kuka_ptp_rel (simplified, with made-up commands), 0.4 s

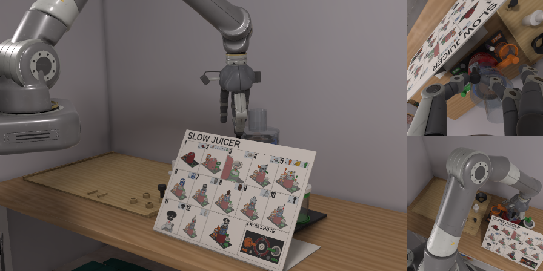R joints -34 35 -34 102 13 57 -105, 613 78 282, 4 3 -100, 23 97 4, 22, tips 0 -24 175, 30 101 174, 0 21 178, -30 101 174. Torso joints 978. Base. Camera 63 -1300 595, 30 93 -22, 95 -31 -2

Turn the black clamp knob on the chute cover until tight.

PTP_REL {A1 2.95, A2 -0.96, A3 3.83, A4 0.04, A5 -2.16, A6 -1.05, A7 -9.88}
GRIP(25.2)
SET_thumb({thumb_x 0.0, thumb_y -6.9, thumb_z 1.2})
SET_index({index_x 0.0, index_y 6.2, index_z -3.9})
SET_middle({middle_x 0.0, middle_y 11.7, middle_z 3.4})
SET_ring({ring_x 0.0, ring_y 6.5, ring_z -4.0})
